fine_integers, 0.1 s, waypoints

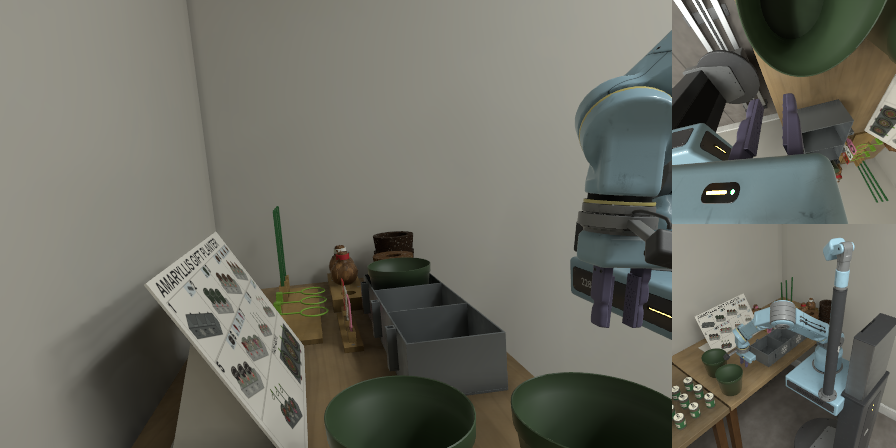R 392 313 191, 13 0 -99, 99 2 13, 24. Base. Camera 688 748 369, -5 -99 -12, -99 6 -9
39215,31254,19100,21366,21723,1378,2400,0,0,0

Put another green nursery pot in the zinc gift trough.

38054,36269,18279,21286,21785,1313,2400,-1,1,0
